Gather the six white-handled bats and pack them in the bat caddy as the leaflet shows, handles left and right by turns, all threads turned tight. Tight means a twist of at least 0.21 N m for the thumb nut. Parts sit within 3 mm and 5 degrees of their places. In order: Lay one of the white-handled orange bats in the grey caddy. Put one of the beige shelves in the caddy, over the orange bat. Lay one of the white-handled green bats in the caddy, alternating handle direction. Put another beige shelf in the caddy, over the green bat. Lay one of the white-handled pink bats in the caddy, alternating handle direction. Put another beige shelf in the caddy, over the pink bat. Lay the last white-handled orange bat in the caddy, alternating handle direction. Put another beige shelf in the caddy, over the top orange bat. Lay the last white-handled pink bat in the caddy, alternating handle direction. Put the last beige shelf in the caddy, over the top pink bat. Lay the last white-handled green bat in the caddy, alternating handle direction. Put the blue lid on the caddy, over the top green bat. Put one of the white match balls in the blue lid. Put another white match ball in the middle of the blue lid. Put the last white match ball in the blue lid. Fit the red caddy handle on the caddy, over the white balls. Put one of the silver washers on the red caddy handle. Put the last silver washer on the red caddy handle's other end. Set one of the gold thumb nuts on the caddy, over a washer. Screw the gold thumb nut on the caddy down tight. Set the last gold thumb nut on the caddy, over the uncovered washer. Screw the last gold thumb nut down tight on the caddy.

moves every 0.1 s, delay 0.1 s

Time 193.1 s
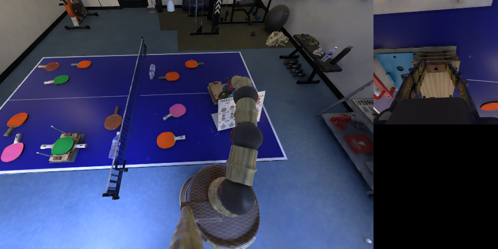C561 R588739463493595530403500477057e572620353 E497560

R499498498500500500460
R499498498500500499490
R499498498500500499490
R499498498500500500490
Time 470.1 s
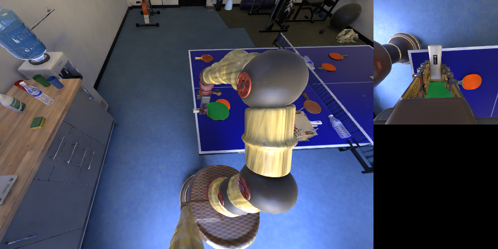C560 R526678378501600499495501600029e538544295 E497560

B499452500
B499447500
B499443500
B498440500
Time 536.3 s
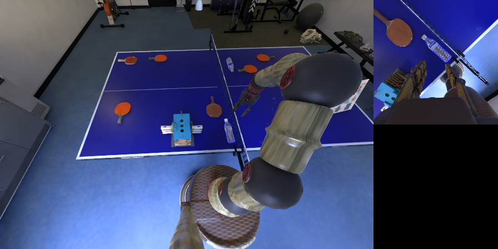C560 R594680376499600500572501431053e565547297 E497560

R556498501500511498500
R555497501500511498500
R554497501500511499500
R554498500500511499500
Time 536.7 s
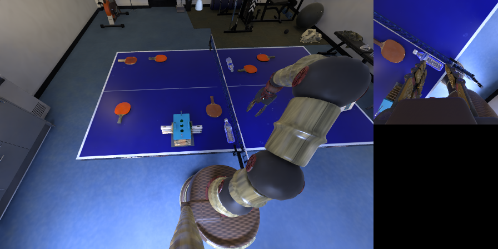C560 R618680377499600500561500421053e576551300 E497560

R555498501500511498500
R555497501500511498500
R554497501501511499500
R554497501501511499500
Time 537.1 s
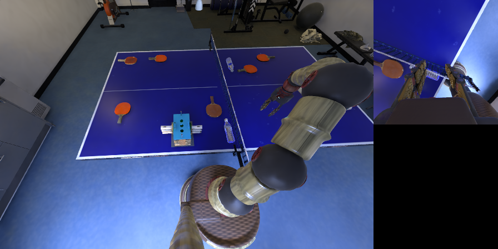C560 R642679377499600499547500412053e587557304 E497560

R554498500500510499500
R550497500500510499500
R544498500500509499500
R534497500501507498500
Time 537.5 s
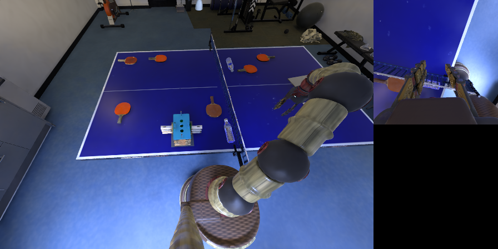C560 R665679378499600500532500405053e600566307 E497560

R522497500501505498500
R511497499
hold
hold
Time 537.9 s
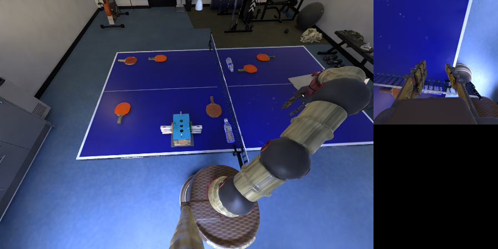C560 R675679378500600500524500403053e605571308 E497560

R499498499500500500500
hold
hold
B496499500
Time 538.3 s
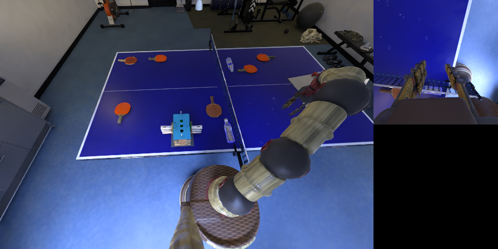C560 R676679378500600500524500403053e606571308 E497560

R498498499 B485495501
B470491502
B459488502
B454486502
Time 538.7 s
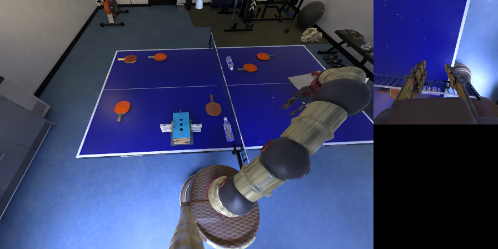C561 R677679376500600499525499403053e607571305 E497560

B456486502
B465489501
B479494501
B493496500
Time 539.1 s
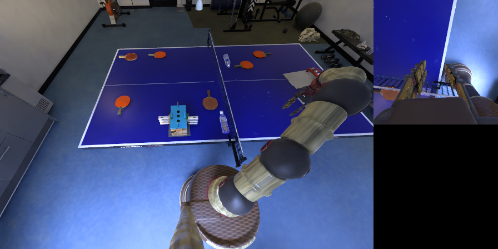C560 R676679380500600501524501403053e605571311 E497560

B499492500
B498485500
B496476500
B495469500
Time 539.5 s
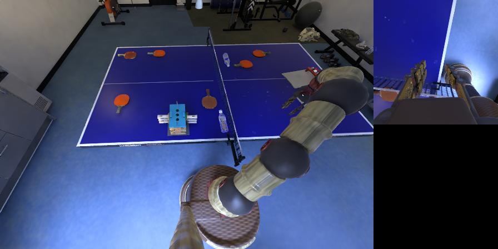C561 R677679379500600500525499403053e608571308 E497560

B494462501
B494457501
B493453501
B492451500
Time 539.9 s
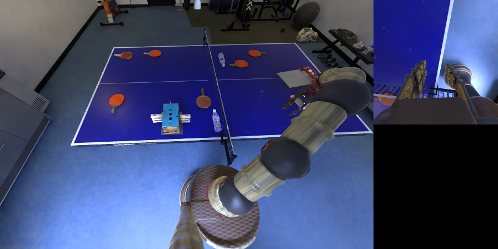C560 R677679379500600500524500403053e607571309 E497560

B492450500
B492450501
B493452501
B493456500
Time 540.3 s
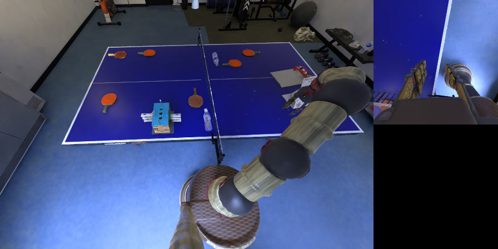C560 R676679378500600500525500403053e606571308 E497560

B494461500
B495467501
B496475500
B497483500
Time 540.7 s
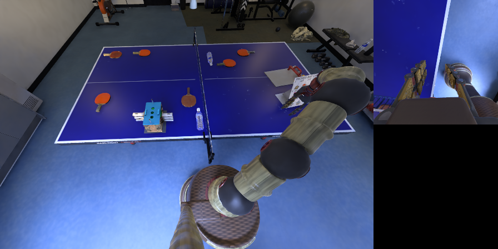C560 R675679379500600500525500403053e604571308 E497560

B498491500
B499496500
B500497500
B501495500
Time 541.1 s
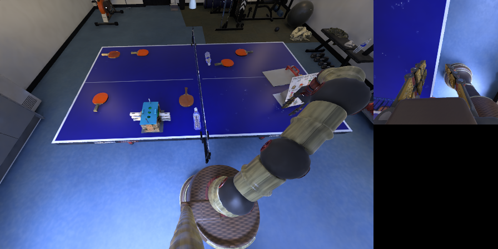C560 R675679379500600500525500403053e605571308 E497560

B502492500
B502489500
B501486500
B502483500
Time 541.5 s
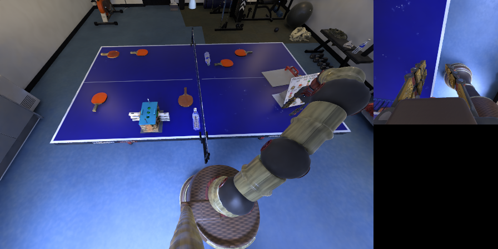C560 R677679378500600500525500403053e607571309 E497560

B502480500
B502477500
B503474500
B504471499
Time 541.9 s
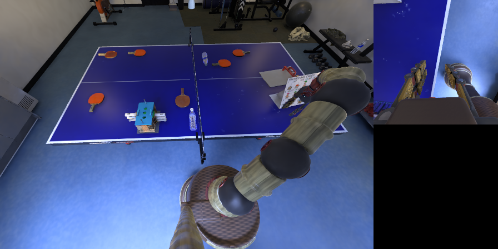C560 R676679378500600500525500403053e607571309 E497560

B504468499
B503466500
B504464500
B504461499
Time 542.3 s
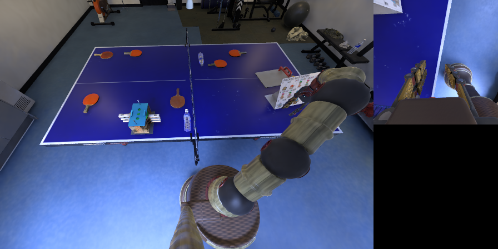C561 R676679378500600500525500403053e606571308 E497560

B504459499
B505457500
B506454500
B505452499
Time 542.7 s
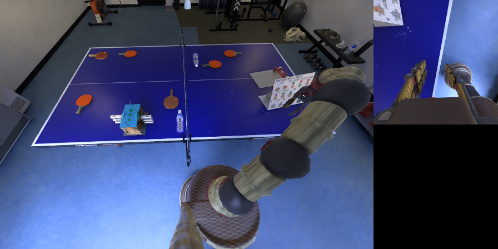C560 R676679379500600500525500403053e606571309 E497560

B505450499
B506448499
B506446499
B506445500
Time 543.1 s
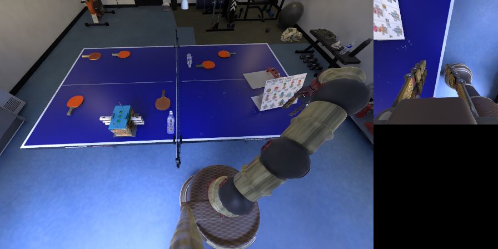C560 R676679378500600500525500403053e606571309 E497560

B506443500
B507441499
B507440499
B507439499
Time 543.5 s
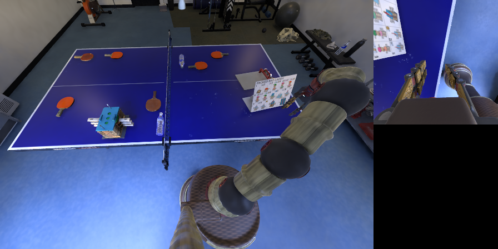C560 R676679379500600500525500403053e606571309 E497560

B506438499
B507436499
B507435500
B507435500
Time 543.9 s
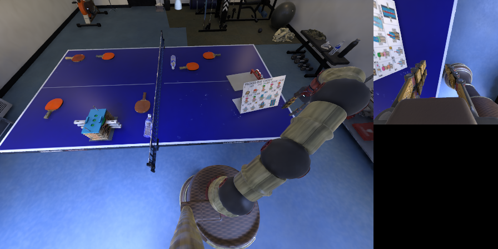C560 R676679378500600500525500403053e606571309 E497560

B507434499
B508433499
B508433499
B507433499
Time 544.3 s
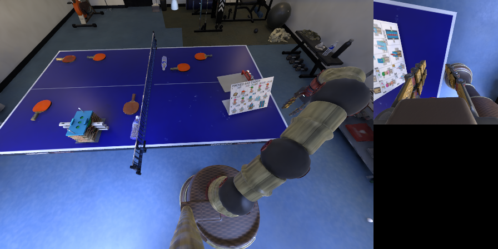C560 R676679379500600500525500403053e606571309 E497560

B507432499
B507432499
B507432499
B508433499
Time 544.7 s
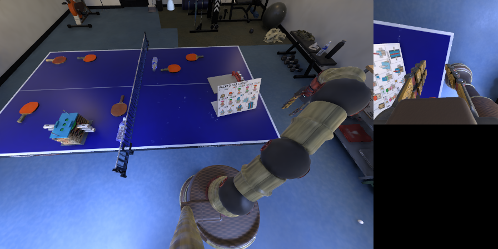C560 R676679378500600500525500403053e606571308 E497560

B508433499
B507433499
B507434500
B507435500
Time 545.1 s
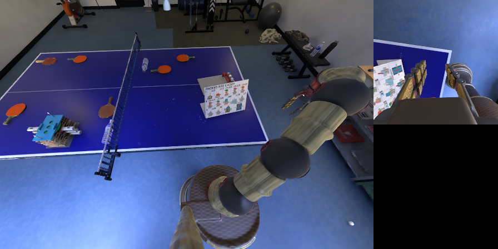C561 R676679378500600500525500403053e606571308 E497560

B507435499
B507436499
B507437499
B507438499
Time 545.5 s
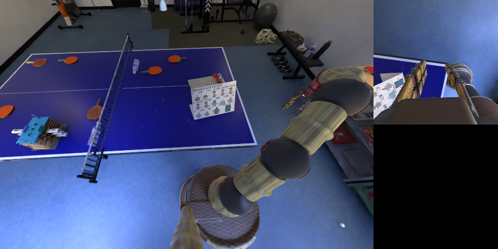C560 R676679378500600500525500403053e606571308 E497560

B507440499
B507442499
B506443500
B506444500
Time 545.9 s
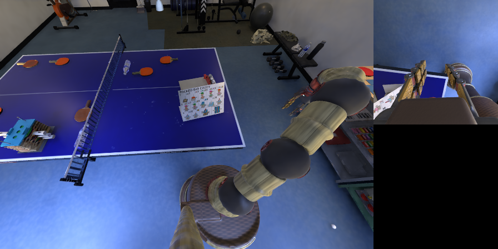C560 R676679378500600500525500403053e605571308 E497560

B506446499
B506448499
B505450500
B505452500
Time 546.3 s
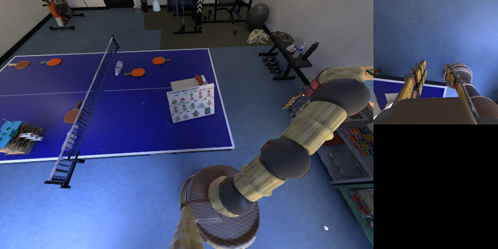C560 R676679378500600500525500403053e605571308 E497560

B505454499
B505456499
B505458499
B504461500
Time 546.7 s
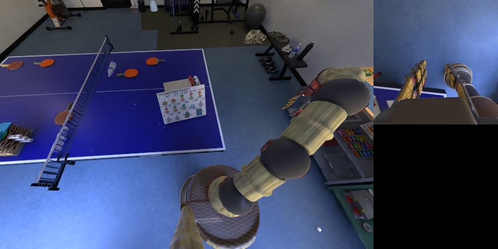C560 R676679378500600500525500403053e605571308 E497560

B504463500
B504466500
B504469499
B503471499
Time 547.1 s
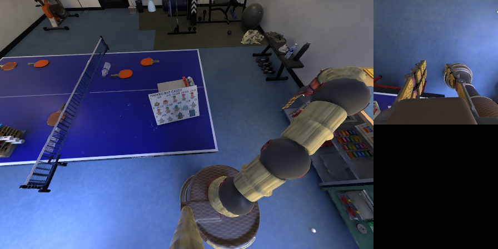C560 R675679378500600500525500403053e605571308 E497560

B503474500
B502477500
B502479500
B502482500
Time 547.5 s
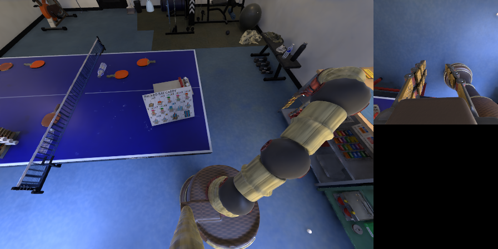C561 R675679378500600500525500403053e605571308 E497560

B502485500
B501488500
B501491500
B501494500
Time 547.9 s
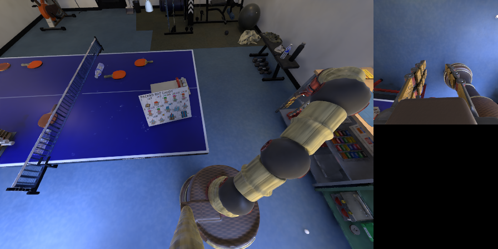C561 R675679378500600500525500403053e605571308 E497560

B501496500
hold
hold
hold
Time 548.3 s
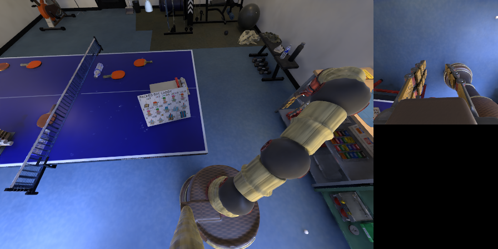C560 R676679378500600500525500403053e605571308 E497560

hold
B500498503
B500493510
B500487521
